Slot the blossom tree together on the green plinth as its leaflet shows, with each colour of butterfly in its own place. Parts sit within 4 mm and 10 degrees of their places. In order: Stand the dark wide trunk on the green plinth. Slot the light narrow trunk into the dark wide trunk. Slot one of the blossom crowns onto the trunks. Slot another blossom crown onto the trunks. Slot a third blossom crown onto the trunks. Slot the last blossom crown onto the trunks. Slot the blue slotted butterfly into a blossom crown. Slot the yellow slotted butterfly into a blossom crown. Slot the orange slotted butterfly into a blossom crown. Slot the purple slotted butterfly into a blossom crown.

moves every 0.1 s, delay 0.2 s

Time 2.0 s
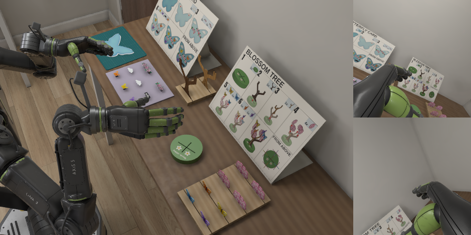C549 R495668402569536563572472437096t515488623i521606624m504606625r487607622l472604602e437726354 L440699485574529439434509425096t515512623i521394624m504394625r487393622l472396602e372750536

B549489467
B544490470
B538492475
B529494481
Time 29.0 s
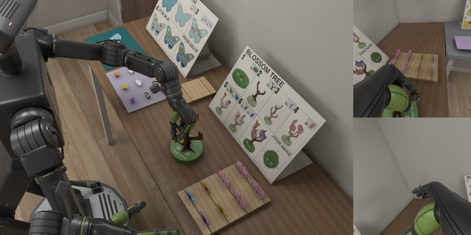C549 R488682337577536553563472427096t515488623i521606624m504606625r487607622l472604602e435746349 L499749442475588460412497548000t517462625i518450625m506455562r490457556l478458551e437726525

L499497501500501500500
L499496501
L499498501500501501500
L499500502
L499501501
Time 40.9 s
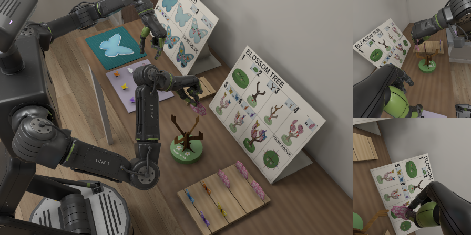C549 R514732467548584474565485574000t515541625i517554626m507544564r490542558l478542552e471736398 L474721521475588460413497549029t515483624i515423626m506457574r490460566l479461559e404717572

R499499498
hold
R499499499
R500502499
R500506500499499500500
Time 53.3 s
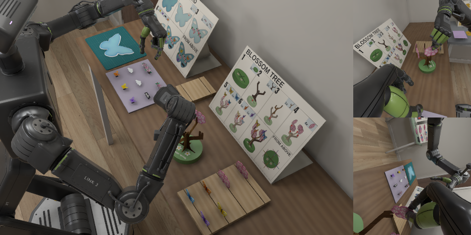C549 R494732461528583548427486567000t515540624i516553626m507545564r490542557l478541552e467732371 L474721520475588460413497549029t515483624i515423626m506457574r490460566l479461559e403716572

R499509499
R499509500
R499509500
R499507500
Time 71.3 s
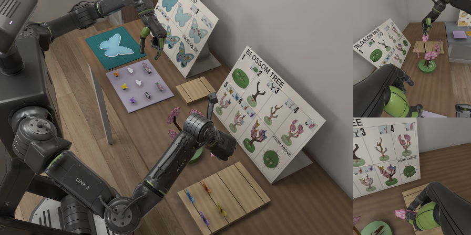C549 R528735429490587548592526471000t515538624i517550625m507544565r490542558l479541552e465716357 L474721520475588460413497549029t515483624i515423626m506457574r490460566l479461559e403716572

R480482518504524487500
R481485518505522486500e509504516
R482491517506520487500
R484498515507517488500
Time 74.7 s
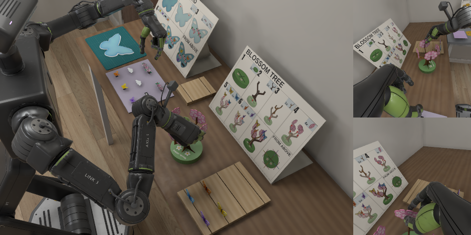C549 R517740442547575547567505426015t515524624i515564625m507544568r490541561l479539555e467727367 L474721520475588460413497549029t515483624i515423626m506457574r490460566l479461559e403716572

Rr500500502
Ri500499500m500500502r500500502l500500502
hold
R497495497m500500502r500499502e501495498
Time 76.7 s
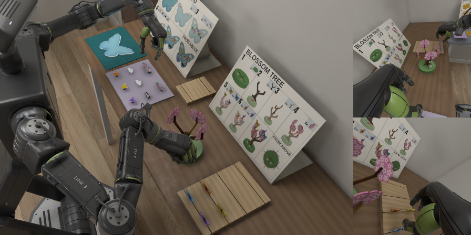C549 R504747416526593475596474503019t515523624i515571625m507543574r490540566l478539560e461713350 L474721520475588460413497549029t515483624i515423626m506457574r490460566l479461559e404716572

R496523497477485502500e503505506
R496523497477486502500
R496523497478486502500
R498522495484489502500
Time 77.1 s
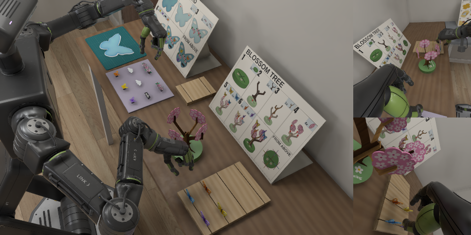C549 R503757413531581451593484533019t515523624i515571625m507543574r490540566l478539560e462715352 L474721520475588460413497549029t515483624i515423626m506457574r490460566l479461559e403716572

R501520493491494501500
R502514493
hold
R500500499500500500500
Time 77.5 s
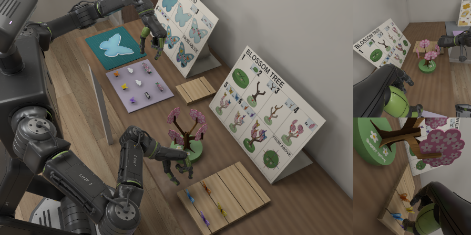C549 R504766410536573441589492545019t515523624i515571625m507543574r490540566l478539560e461717352 L474721520475588460413497549029t515483624i515423626m506457574r490460566l479461559e403716572

hold
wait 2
R500502498t500504500i500495500
R501507495501500499500
R502511492t500504500i500495500
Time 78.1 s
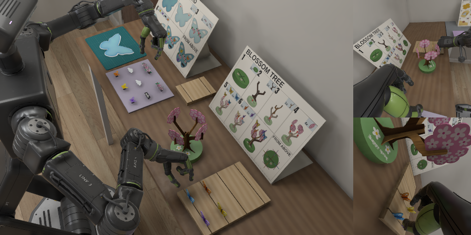C549 R504766410536573441589492545018t515524624i515570625m507543574r490540566l478539560e461717352 L474721520475588460413497549029t515483624i515423626m506457574r490460566l479461559e403716572

R503512491t500504500i500495500
R504511493i500495500
R503509495t500504500i501495500
R501504497t500504500i501494500
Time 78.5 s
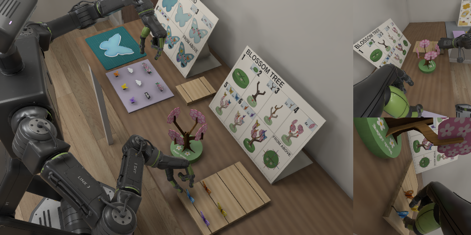C549 R506772406536573442589491545009t515529624i515563626m507543574r490540566l478539560e459718350 L474721520475588460413497549029t515483624i515423626m506457574r490460566l479461559e403716572

Rt500504500i501495500
Rt500504500i500495500
Rt500504500i501495500
R499499500t500504500i501495500
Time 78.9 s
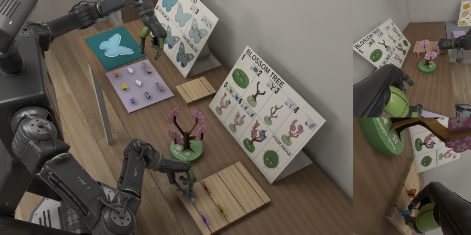C549 R506773406536573442589491545002t515533624i516557626m507543574r490540566l478539560e458718349 L474721520475588460413497549029t515483624i515423626m506457574r490460566l479461559e403716572

Rt500504500i501495499
Rt500504500
Rt500504500
Rt500503499i500496499r500500499
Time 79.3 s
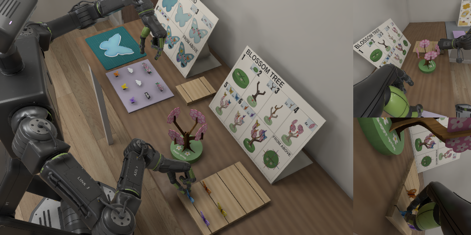C549 R506773406536573442589491545000t515537624i517552625m507543574r490540566l478539560e458718349 L474721520475588460413497549029t515483624i515423626m506457574r490460566l479461559e403716572

R499498500t501506498i501492498m500500497r500500497l501500498
R499493500i501492497
R499488500t500507498i501492497m500500497r500500497l501500497
R499485500m500500497r500500497
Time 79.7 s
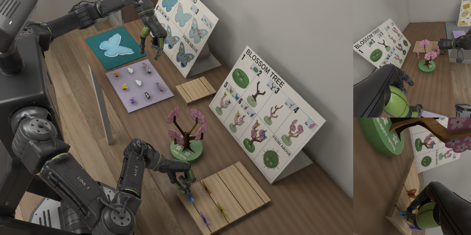C549 R506772406536573442589491545000t515538624i517551625m507544571r490540564l479540558e458718349 L474721520475588460413497549029t515483624i515423626m506457574r490460566l479461559e403716572

R499486500m500500497r500500497l500500498
R499491500m500500497r500500497l500500498
hold
Rt501507498m500500497r500501498l500501498
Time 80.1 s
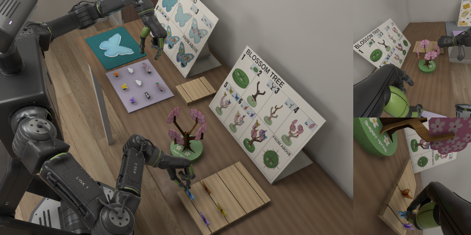C549 R506767406536573442589491545000t515538624i517551625m507544568r490540561l479540555e458716348 L474721520475588460413497549029t515483624i515423626m506457574r490460566l479461559e403716572

hold
R499498500
R499491501m500501499r499501499l500501498
R499482503500498500500e502491498
R500472509501496500500e504488500
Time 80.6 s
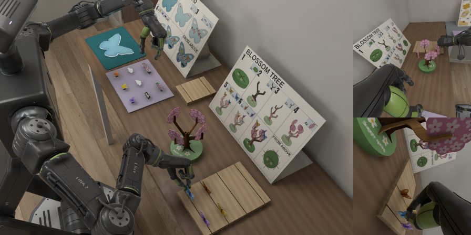C549 R506766406536573442589491545000t515538624i517551625m507544565r490541559l479541553e458716348 L474721520475588460413497549029t515483624i515423626m506457574r490460566l479461559e403716572

R501463515501494500500r500501499e506487502
R502458521500493500500e511486508
R504457526500492500500
R504459531500492500500
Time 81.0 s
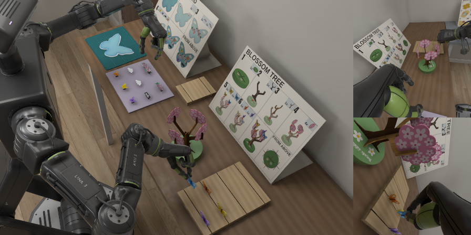C549 R508749414542574447584491553000t515538624i517551625m507545565r490542557l478541552e461710350 L474721520475588460413497549029t515483624i515423626m506457574r490460566l479461559e403716572

R505461534500492499500
R505462534500492499500
R505463534500492500500
R505465536500491500500
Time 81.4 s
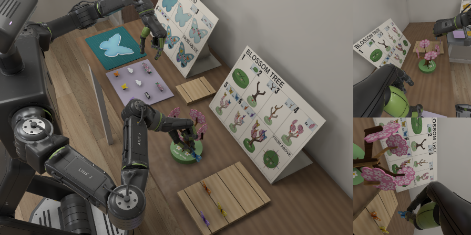C549 R510734427548573451578491562000t515538624i517551625m507545565r490542557l478541552e469705359 L474721520475588460413497549029t515483624i515423626m506457574r490460566l479461559e404716572

R506470536501491499500
R506487534501492499500e511493522
R504505529500493499500
R502513517
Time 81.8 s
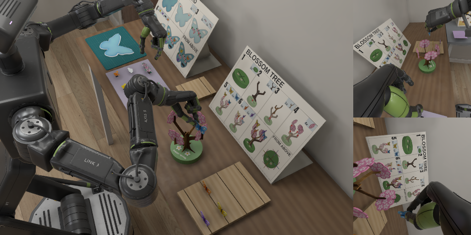C549 R514723443553574458569490571000t515538624i517551625m507545565r490542557l478541552e475701370 L474721520475588460413497549029t515483624i515423626m506457574r490460566l479461559e403716572

R500514506
R499507501501499500500
hold
R499499499
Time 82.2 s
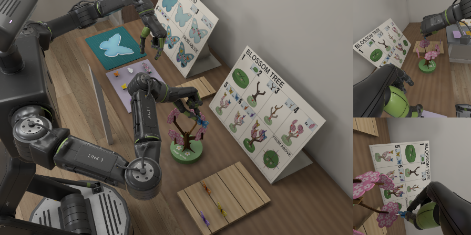C549 R515728448555573460566490574000t515538624i517551625m507545565r490542557l478541552e476703374 L474721520475588460413497549029t515483624i515423626m506457574r490460566l479461559e403716572

hold
hold
R500502499
R500506499500501500500
R499508499
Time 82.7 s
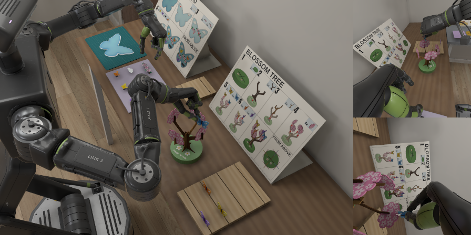C549 R515728448555573461566490574000t515538624i517551625m507545565r490542557l478541552e476703373 L474721520475588460413497549029t515483624i515423626m506457574r490460566l479461559e403716572

R498508499
R499507500
R499506500
R499505499
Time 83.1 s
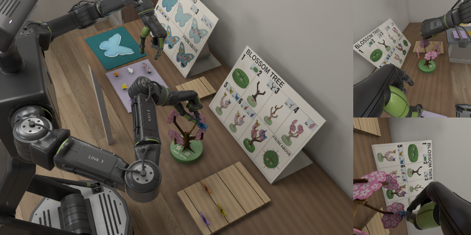C549 R515732448555573460567490574000t515538624i517551625m507545565r490542557l478541552e476705373 L474721520475588460413497549029t515483624i515423626m506457574r490460566l479461559e403716572

R499504499
hold
hold
hold
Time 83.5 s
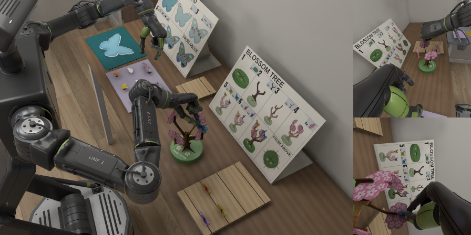C549 R515735448555573460567490574000t515538624i517551625m507545565r490542557l478541552e476706373 L474721520475588460413497549029t515483624i515423626m506457574r490460566l479461559e403716572

hold
hold
Rt500504499i500497499
Rt499500500i500499500
Rt500498500i500502500
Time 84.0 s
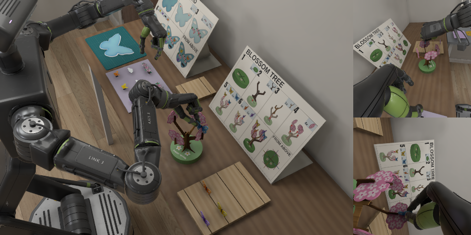C549 R515735448555573460567490574000t515538624i517551625m507545565r490542557l478541552e476706373 L474721520475588460413497549029t515483624i515423626m506457574r490460566l479461559e403716572

Rt500496500i499504500
Rt501489500i499512499m500499502r500500502l500499502
Rt501482499i498525499m500499505l501498503
Rt500488500i498521500m500499507r500498506l501498503
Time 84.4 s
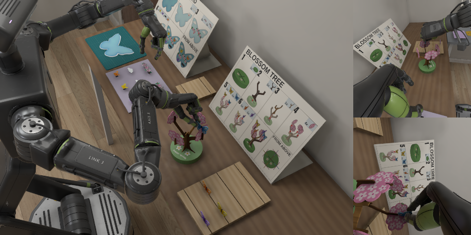C549 R515735448555573460567490574001t515533625i516554626m507544565r490542558l478541552e476706373 L474721520475588460413497549029t515483624i515423626m506457574r490460566l479461559e403716572

Rt500495500i500509500m500498504r500499505l501498503
Rt500501500i500499500m499500504r500500504l500499503
Rm499501503r500500502
Rm500501502r500500502l500500502
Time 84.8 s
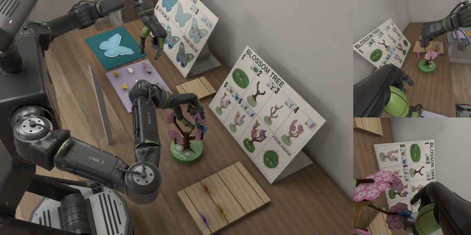C549 R515735448555573460567490574020t515522624i515572626m507542571r490541563l479539556e476706373 L474721520475588460413497549029t515483624i515423626m506457574r490460566l479461559e403716572

Rm500501502
R497495501r500500502l500500502
R494488503
R494480499500501500500
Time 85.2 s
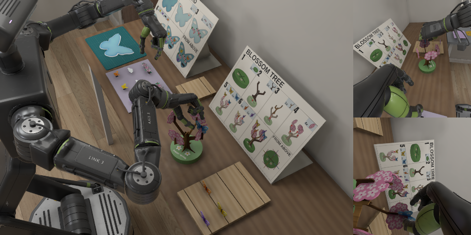C549 R514734448555573460567490574019t515523624i515571625m506544574r490541565l479538559e476706373 L474721520475588460413497549029t515483624i515423626m506457574r490460566l479461559e403716572

R497471489501503501500
R504475474502506502500e495487483
R510492461502507502500e488494470
R514508455502508503500e483502465
